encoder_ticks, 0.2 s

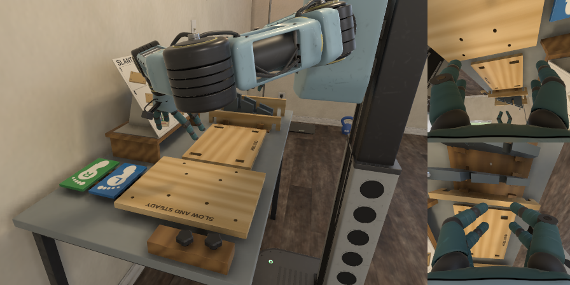R joints 40 108 -58 124 -87 69 12, 320 -437 196, 0 0 -100, -99 -13 0, 33, tips 19 -24 131, 19 25 131, -19 25 131, -19 -25 131. L joints 74 58 -82 110 -79 73 33, 424 146 205, -10 -41 -91, 97 -26 1, 112, tips 19 66 131, 19 -66 131, -19 -66 131, -19 66 131. Torso joints 738. Base. Camera 91 821 499, 29 -86 -42, -95 -32 0
2502,3282,1393,3456,1063,2830,2179,33,19,-24,131,19,25,131,-19,25,131,-19,-25,131,2886,2712,1119,3298,1144,2880,2419,112,19,66,131,19,-66,131,-19,-66,131,-19,66,131,738,0,0,2048

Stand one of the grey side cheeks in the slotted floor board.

2498,3259,1401,3409,1065,2842,1879,32,19,-26,131,19,26,131,-19,26,131,-19,-26,131,2888,2707,1119,3292,1147,2885,2417,112,19,66,131,19,-66,131,-19,-66,131,-19,66,131,737,0,0,2048
